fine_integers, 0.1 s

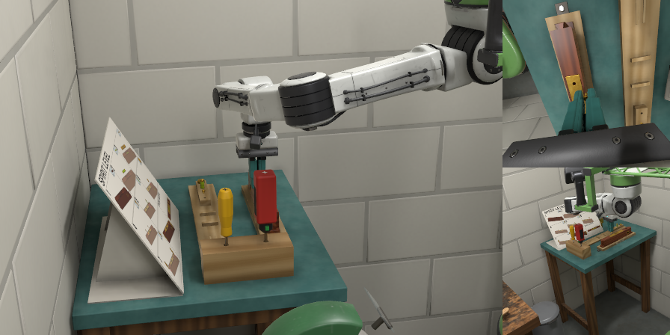R 678 -341 904, 1 0 -100, 98 -22 1, 8. Base. Camera 1261 1165 1549, -33 -88 -35, -93 36 -3
67834,-34054,90412,24434,19608,113,793,0,0,0

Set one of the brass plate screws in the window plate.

66550,-32169,90176,24503,19650,93,518,17,7,1
